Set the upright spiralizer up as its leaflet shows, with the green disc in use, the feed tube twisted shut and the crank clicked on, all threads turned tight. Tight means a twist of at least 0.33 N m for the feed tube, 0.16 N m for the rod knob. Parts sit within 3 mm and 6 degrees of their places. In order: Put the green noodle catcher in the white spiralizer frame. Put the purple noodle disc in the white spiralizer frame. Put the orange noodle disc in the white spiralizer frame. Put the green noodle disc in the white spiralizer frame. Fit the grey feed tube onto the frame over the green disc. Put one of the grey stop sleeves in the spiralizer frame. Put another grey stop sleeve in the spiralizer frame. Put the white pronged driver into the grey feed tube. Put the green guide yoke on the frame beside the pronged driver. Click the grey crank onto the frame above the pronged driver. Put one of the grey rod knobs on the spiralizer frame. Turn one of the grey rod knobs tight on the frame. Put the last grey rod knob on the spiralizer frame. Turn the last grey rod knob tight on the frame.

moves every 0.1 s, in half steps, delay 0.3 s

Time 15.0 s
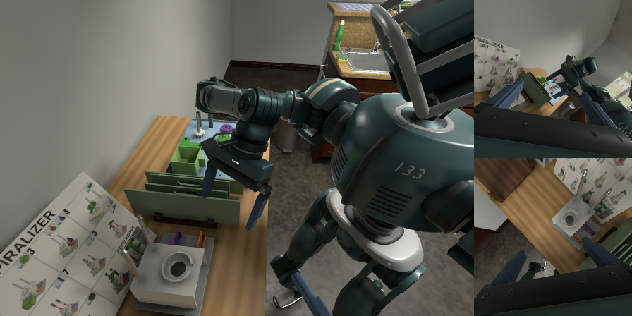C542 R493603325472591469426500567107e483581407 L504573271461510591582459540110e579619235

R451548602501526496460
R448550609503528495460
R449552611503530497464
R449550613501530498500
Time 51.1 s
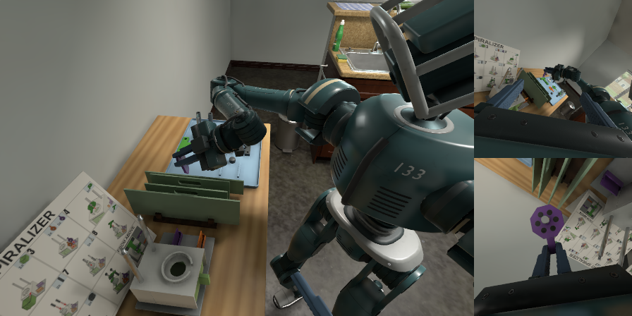C542 R461607361415551511519550416013e487585424 L504573271461511591582459540110e579619235

R493600463458522514500
R491590471466518512500
R489580480473512508500
R487570489485508506500
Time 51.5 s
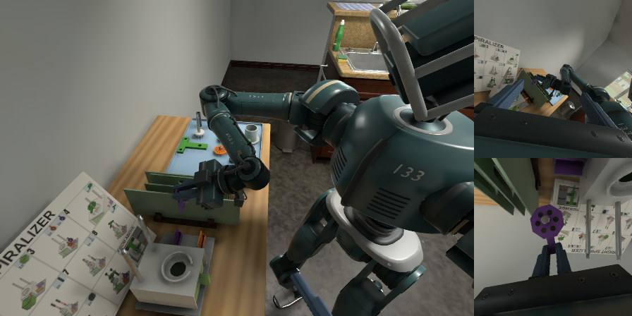C542 R460626349410541512495518402013e484596411 L504573271461511591582459540110e579619235

R486558495492504502500e506526490
R489542498
R494526499
hold
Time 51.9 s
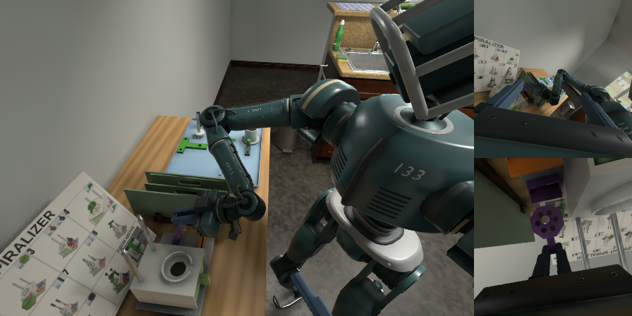C542 R457642345408537513486502401013e486606407 L504573271461511591582459540110e579619235

R498502500500500500500
hold
hold
hold
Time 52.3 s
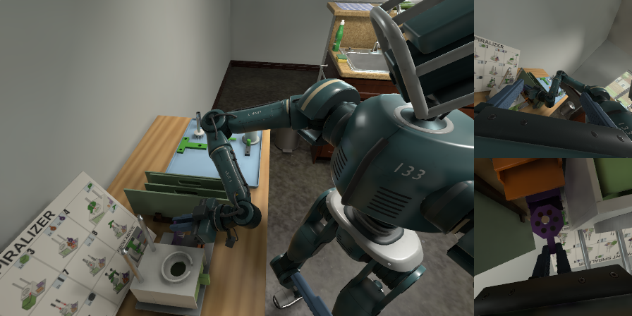C542 R456647345408537513486501401013e486607407 L504573271461511591582459540110e579619235

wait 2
R500502500
R498506500
R494508499499498502500
R492508500
R492510502498498500500
R494510499
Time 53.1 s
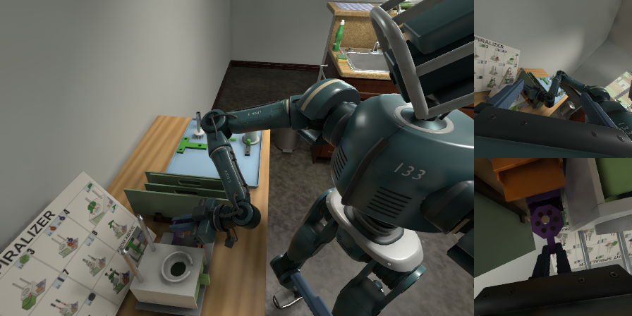C542 R455648345408537512487501401013e486608408 L504573271461511591582459540110e579619235

R498510499500498500500
R500510500
R500512500
R500512500
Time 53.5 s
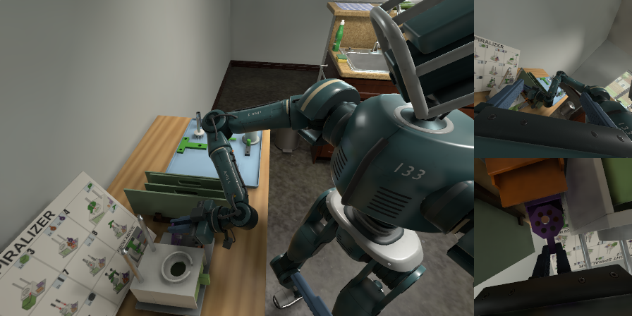C542 R454650345408537511488500401013e486608408 L504573271461511591582459540110e579619235

R502512500
R502512500
R502512500
R502512500
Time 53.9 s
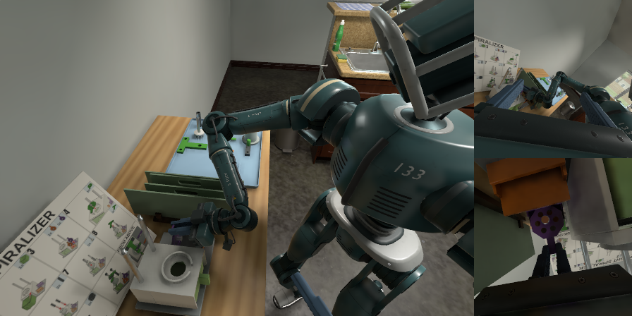C542 R454653345407536511488500401013e487610408 L504573271461511591582459540110e579619235

R502512500
R502510500
R502506500
hold
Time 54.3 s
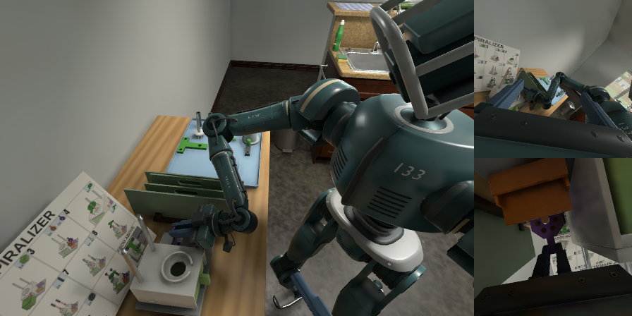C542 R454655345407536511488500401013e487611408 L504573271461511591582459540110e579619235

hold
R500500500500500500500
hold
hold
hold
R500500500500500500519
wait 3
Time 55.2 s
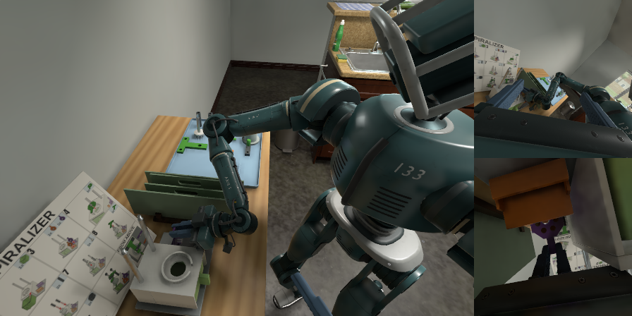C542 R454655345407536511488500401013e487611408 L504573271461511591582459540110e579619235

hold
hold
hold
hold
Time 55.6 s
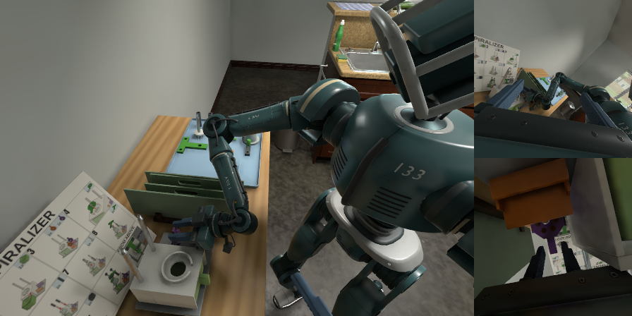C542 R454655345407536511488500401032e487611408 L504573271461511591582459540110e579619235

R520496497500500498500
R538488497
R541482498501498498500
R533478502506498499500
R530474503506498499500e492480492
R531474501506496499500e484454477
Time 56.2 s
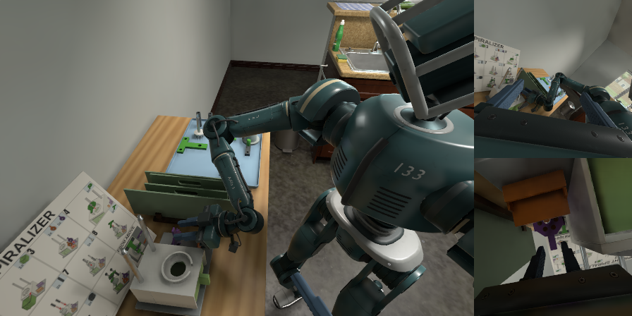C542 R460653345408537510489500401032e487612407 L504573271461510591582459540110e579619235

R534476498505494497500e474402451
R521458520517492494500e477366462
R500422549537488491500e490364519 Le500500500
R486404569550480486500e507380579
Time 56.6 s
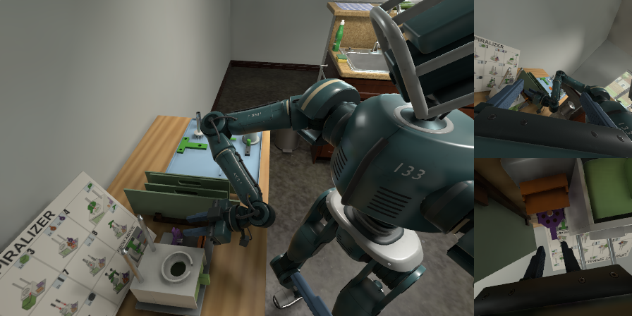C542 R467648345408538509492504400032e484601401 L504573271461511591582459540110e579619235

R476406578557474482500e523396614
R466422582559470480500e542424634
R461440586559468480500
R461456587559466482500
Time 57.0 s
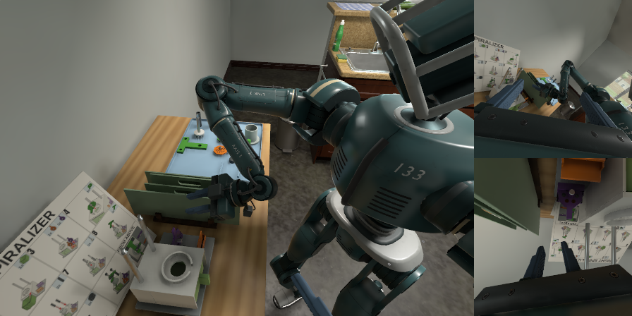C542 R464628360411545510511541409032e485575414 L504573271461510591582459540110e579619235

R462466591559464482500e576508628
R467476594559462482500e583542624
R476484598557462482500e589568612
R486488606558460484500e600580599
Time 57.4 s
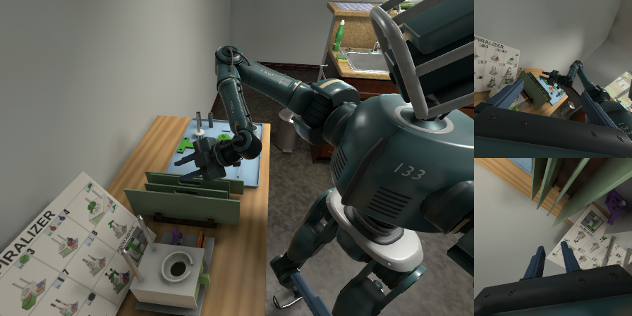C542 R457620376416553509536567435032e499570443 L504573271461510591582459540110e579619235

R496492612558458484500
R509496613555458483500
R517504613555456483500
R527512611555454483500
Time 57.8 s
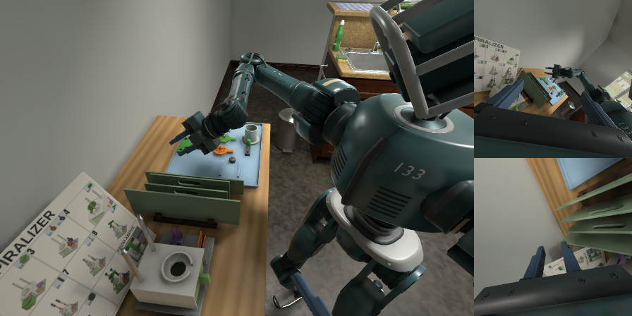C542 R454617399421561509559578480032e520586465 L504573271461510591582459540110e579619235

R534516607554454483500e614564520
R545522600551454482500e611552510
R552530595551452482500e614538503
R558542589549450482500e618520496
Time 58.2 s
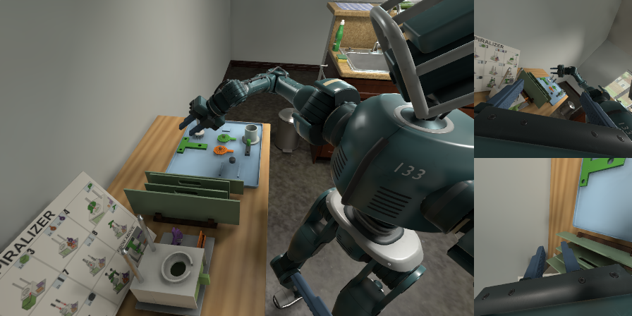C542 R461620425428569509567565536032e545602473 L504573271461510591582459540110e579619235

R563558584547450482500e623510489
R566572577543450481500e621496483
R564584569539454482500e608484478
R559592558536458485500e591448484
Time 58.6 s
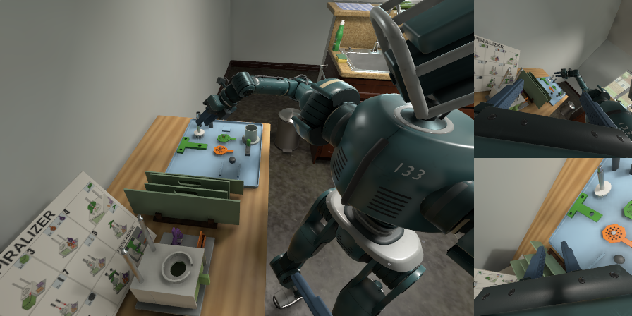C542 R472628441434575509556540573032e571607473 L504573271461510591582459540110e579619235

R555596549530462487500e562414493
R549588540524468488500e533404500
R539574532519474491500e507420502
R530558522515480494500e491440504
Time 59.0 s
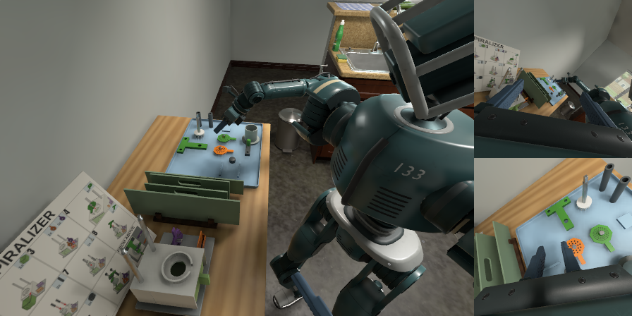C542 R486647454441580509532513594032e590597469 L504573271461510591582459540110e579619235

R520540514509486496500e491462504
R512522507505492497500e492484502
R505508503e496494501
Re498498500
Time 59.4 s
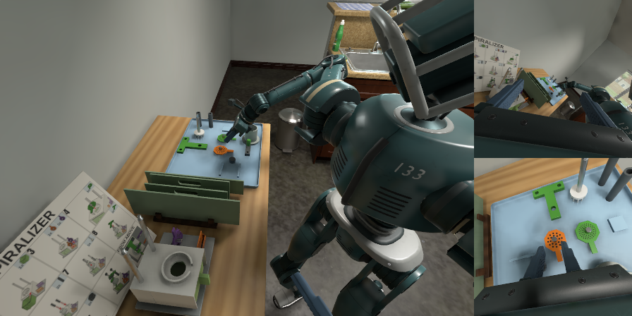C542 R493660460444582509517501599032e590584470 L504573271461510591582459540110e579619235

hold
hold
hold
hold
hold
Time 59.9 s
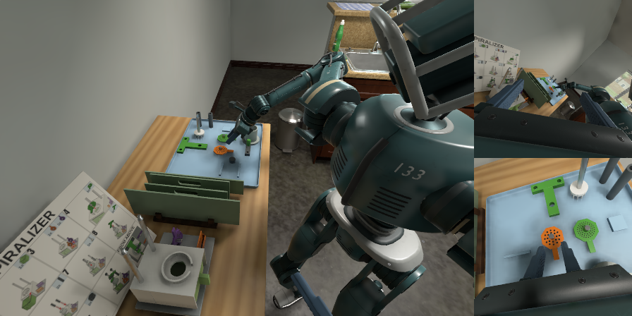C542 R493661460444582509516500599032e590583470 L504573271461511591582459540110e579619235

R486516501e474498510
R474534502e451500518
R466546502498498499500e437498521
R466548502e443510518
R472538503
R480528503
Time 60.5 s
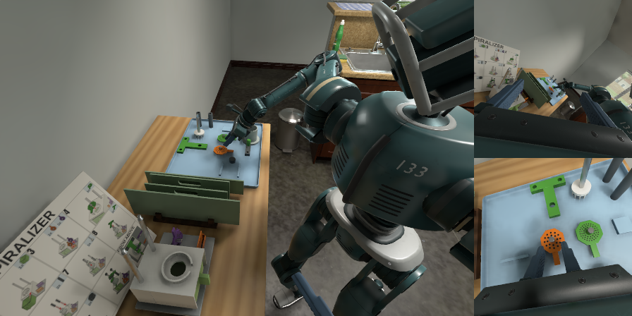C542 R489667461444583508515500599032e581583473 L504574271461511591582459540110e580618235

R490514502
R498504499
hold
R500500500500500500468
